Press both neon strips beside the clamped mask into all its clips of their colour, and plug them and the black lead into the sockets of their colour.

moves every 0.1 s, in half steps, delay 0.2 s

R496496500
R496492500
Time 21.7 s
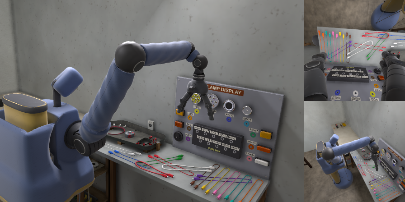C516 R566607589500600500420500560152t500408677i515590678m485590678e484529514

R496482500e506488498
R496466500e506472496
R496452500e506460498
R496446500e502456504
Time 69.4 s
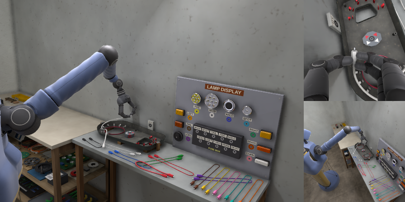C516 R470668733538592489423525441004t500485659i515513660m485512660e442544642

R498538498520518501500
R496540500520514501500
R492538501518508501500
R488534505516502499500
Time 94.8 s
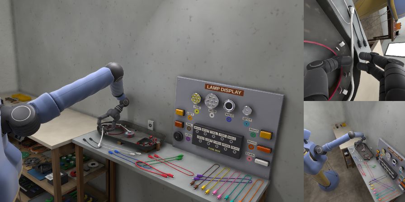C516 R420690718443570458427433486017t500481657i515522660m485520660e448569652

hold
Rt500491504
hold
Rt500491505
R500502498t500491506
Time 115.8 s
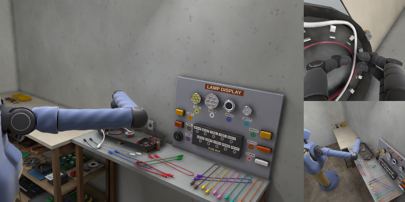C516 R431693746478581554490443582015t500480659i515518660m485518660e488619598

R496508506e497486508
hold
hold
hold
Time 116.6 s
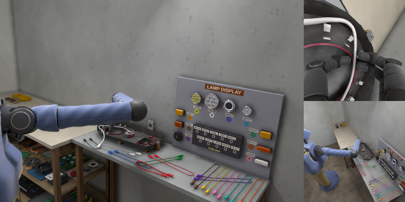C516 R430697749477581554491443582014t500480659i515516660m485516660e487611601

Ri500500499m500494499
hold
Rm500495500
Rt500502499i500499499m500499499
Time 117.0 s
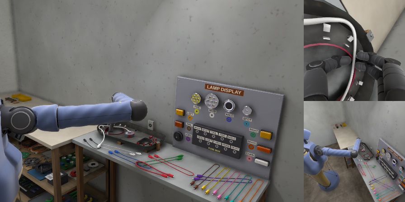C516 R430697749477581554491443582011t500480659i515516660m485511660e487611601

Rt500505498i500497498m500497498
Rt500507497i500495498m500496497
hold
Rt500506497m500495498
Ri500495498
Rt500506496
R500496496500500502500m500495498
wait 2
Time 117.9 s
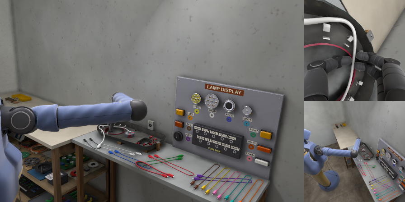C516 R430697749477581554491443582008t500482659i515514660m485510659e487611601

hold
R502494496
R502492496
R504492496
R504490496
R506490496
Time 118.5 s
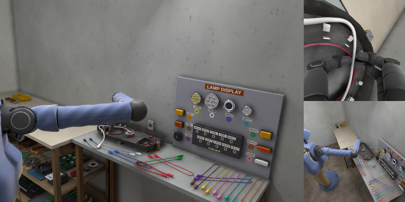C516 R430697749476581553491443582007t500482660i515514660m485510659e487611601

hold
hold
R502494498t500506496i500495499m500496499
R498496498t500506497i500496499
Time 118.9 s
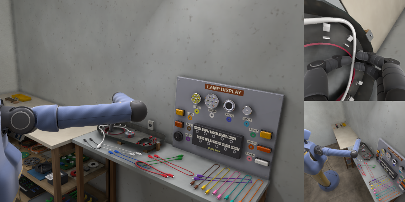C516 R430697749476581554491443582007t500482660i515514660m485509660e487612601

Rt500505497i500497499m500497499
R500496494m500497499
R503494492i500497499
R505494492m500497499
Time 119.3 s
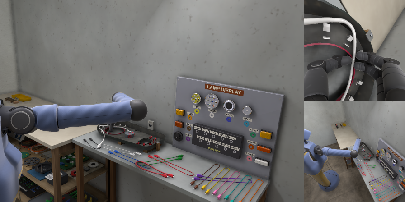C516 R430697749476581554491443582007t500482660i515514660m485509660e487611601

R505492490t500504497
R505490488
R505488490
R505486490m500496498
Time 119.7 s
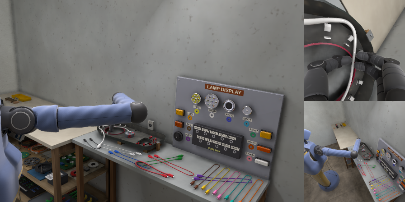C516 R430697749476581554491443582008t500482661i515515661m485510661e487614600

hold
R505486492
hold
hold
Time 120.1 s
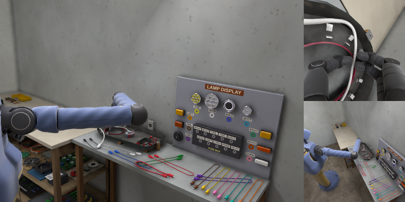C516 R431695748476581554491443582006t500485658i515516662m485510661e488617599

hold
hold
R496494498
hold
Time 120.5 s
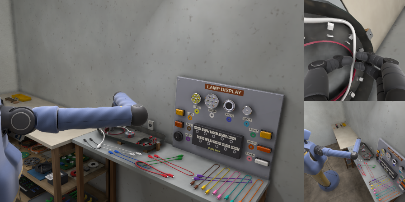C516 R432695747476581553491443582004t500485658i515512660m485510661e488617599

R498494498
hold
hold
hold
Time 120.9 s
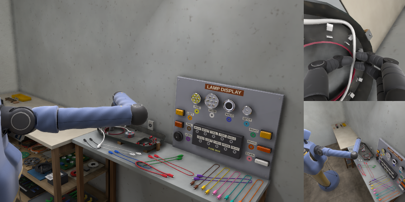C516 R431695748476581554491443582004t500485658i515512660m485510661e488616599

hold
R500490498500500498500t500502500
R502484500498500496500
R506476506498498494500
R507472511498498494500
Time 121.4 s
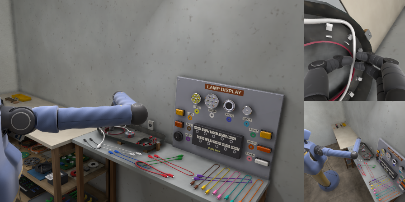C516 R431694748476581553491443582004t500485658i515512660m485510661e488616599

R513476515498500496500
R519480519498502500500
R520486526500506506500i500498499
R520490528499508510500m500496498
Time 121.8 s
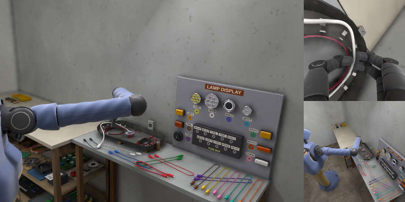C516 R434690751479583552488445583003t500485658i515512660m485510661e486604603

R520494522501506512500
R515498515501502514500
R510502507501500512500
R506500502501500508500
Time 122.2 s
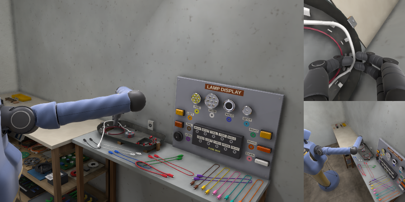C516 R438689757475581552496445584003t500485658i515512660m485510661e484599606

R500500498502500504500t500502499i500498499
R498496496t500501500
hold
hold
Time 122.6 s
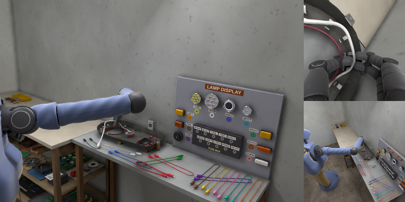C516 R439689758471580553499445583002t500485658i515511660m485510661e485601606

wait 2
R500498496
hold
R500498496
R500496496
hold
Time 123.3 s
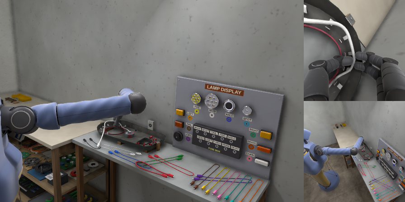C516 R440690758471580553499444583002t500485658i515511660m485510661e485602605

hold
R496494494500500498500
R495492492501500492500
R489488485501502486500
R483484481499502480500
R483480481498504474500
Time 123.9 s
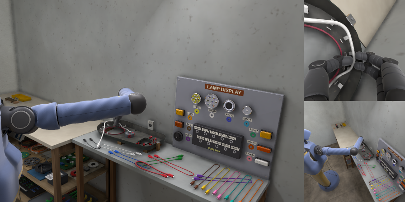C516 R439689757473580553497444583002t500485658i515511660m485510662e485602605

R485476483498508468500
R489474487496510468500
R495476492496512472500
R498482496495512480500
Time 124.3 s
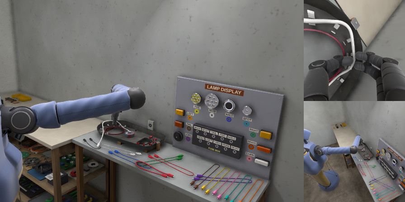C516 R437686754490584553490446584002t500485658i515511660m485509661e483593607

R500486496497508486500
hold
R500494498500502498500
hold
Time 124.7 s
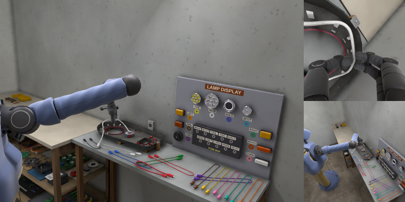C516 R437683753508586551488450586002t500485658i515511660m485509661e476579615

hold
R500498500500500502500
R502502504501500508500
R507506511503498516500
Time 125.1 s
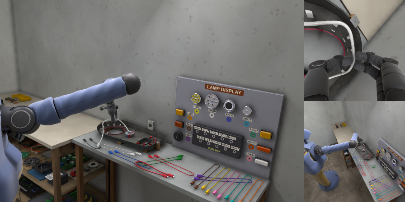C516 R437682753509586551488450586002t500485658i515511660m485509661e476578616

R511510515504498524500
R509514513507498537500
R505518510509498547500
R504520504510498553500
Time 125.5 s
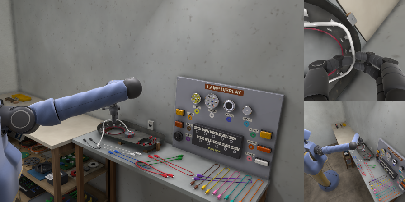C516 R439684756499586552494448585002t500485658i515511660m485509661e479585612

R502520498510500553500t500502499
R500514496509502543500m500496498
R500506496506502529500i500498499
R498500496503500514500
